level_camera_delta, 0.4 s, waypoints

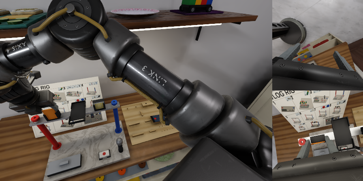R -364 375 351, -14 89 44, 95 0 30, 49. L -511 383 -103, 0 100 0, -91 0 42, 110. Base. Head -38 38. Camera 679, 0 62 78, 100 0 0

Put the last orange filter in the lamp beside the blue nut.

R542472513501500500500 L500500500 B500500500
